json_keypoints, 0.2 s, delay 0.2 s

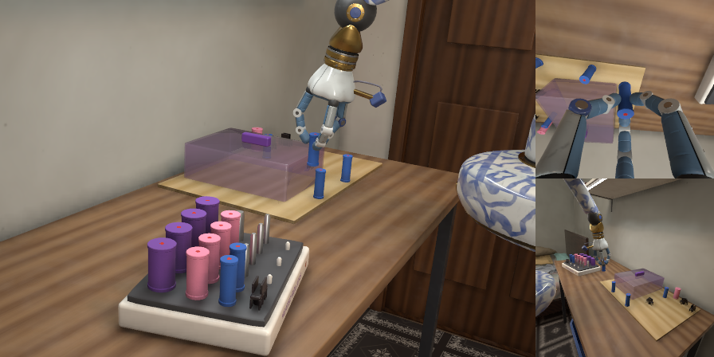R 490 130 158, 21 1 -98, 39 91 9, 17, tips 0 -15 146, 14 8 146, -16 9 146. Base. Camera 36 1164 445, 45 -84 -31, -87 -49 6
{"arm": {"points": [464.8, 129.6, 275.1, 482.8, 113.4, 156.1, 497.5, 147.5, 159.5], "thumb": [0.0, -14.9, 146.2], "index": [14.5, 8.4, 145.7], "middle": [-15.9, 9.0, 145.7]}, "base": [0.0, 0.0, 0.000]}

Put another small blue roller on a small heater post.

{"arm": {"points": [446.2, 230.1, 282.0, 468.0, 224.3, 163.6, 474.7, 245.9, 165.9], "thumb": [0.0, -4.3, 141.1], "index": [2.3, 0.9, 139.1], "middle": [-4.0, 2.9, 139.8]}, "base": [0.2, 0.1, 0.000]}
